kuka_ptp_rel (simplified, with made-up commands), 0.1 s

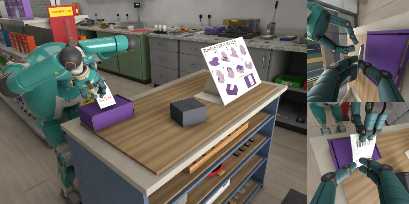R joints 115 54 -49 61 119 -107 -24, 579 -121 163, -30 52 -80, 42 83 38, 5, tips 0 -12 145, 12 11 146, -12 10 147. L joints 134 36 -71 117 52 -101 97, 519 -76 183, 81 -12 -57, -56 8 -82, 0, tips 0 7 144, 12 -6 146, -12 -5 146. Torso joints 313. Base. Camera 1350 -627 513, -62 68 -41, 75 66 -5

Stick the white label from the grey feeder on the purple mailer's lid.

R: PTP_REL {A1 -0.17, A2 -0.15, A3 0.05, A4 0.50, A5 -0.04, A6 0.37, A7 0.41}
L: PTP_REL {A1 -0.72, A2 0.19, A3 -0.37, A4 0.59, A5 -0.76, A6 0.41, A7 0.06}
